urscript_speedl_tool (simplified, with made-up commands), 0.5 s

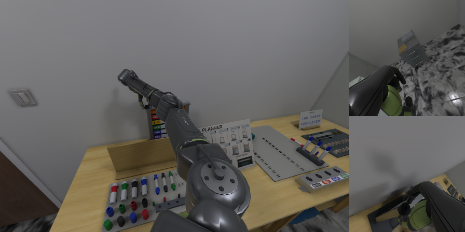R -171 352 702, 1 100 0, 66 -1 75, 35, tips 15 21 125, 24 72 126, 6 72 125, -10 41 61, -22 40 56. L -683 328 -409, 3 100 1, 90 -4 43, 19, tips 17 -23 106, 17 -71 108, 6 -44 74, -10 -40 66, -21 -39 60. Base. Head -66 31. Camera 679, 0 52 85, 100 0 0

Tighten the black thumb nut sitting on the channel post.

right: speedl(in_tool([-0.001, 0.000, -0.001, 0.00, -0.01, -1.19]), a=5)
right: rq_move(165)
right: set_thumb([0.000, 0.000, 0.000])
right: set_index([0.001, -0.001, -0.002])
right: set_middle([0.000, 0.000, 0.000])
right: set_ring([0.000, 0.001, 0.002])
right: set_little([0.001, -0.002, 0.005])
left: speedl(in_tool([0.000, 0.001, 0.000, 0.00, 0.00, 0.00]), a=5)
left: rq_move(203)
left: set_thumb([0.000, 0.000, 0.000])
left: set_index([0.000, 0.000, 0.000])
left: set_middle([0.000, 0.000, 0.000])
left: set_ring([0.000, 0.000, 0.000])
left: set_little([0.000, 0.000, 0.000])
set_base([0.000, 0.000, 0.000])
set_head([0.00, 0.00])
